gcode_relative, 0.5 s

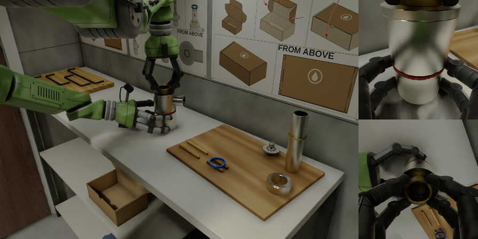R 585 -43 132, 0 0 -100, 67 -74 0, 22, tips 19 -19 146, 18 19 147, -18 19 146, -18 -18 147. L 584 -41 32, 62 -74 -26, -77 -64 -1, 56, tips 19 37 146, 18 -36 146, -18 -36 146, -18 38 146. Base. Camera -93 -475 426, 78 44 -45, 48 -88 -3

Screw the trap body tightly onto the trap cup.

T1 G91 G1 X-0.2 Y0.2 Z-0.3 A-0.2 B0.2 C-52.3 S2.9
T1 M100 (thumb) 0.0 26.6 -11.9
T1 M100 (index) 0.0 -37.7 -19.3
T1 M100 (middle) 0.0 -30.6 -16.9
T1 M100 (ring) 0.0 30.4 -18.2
T2 G91 G1 X0.0 Y0.0 Z0.0 A0.0 B0.0 C0.0 S41.6
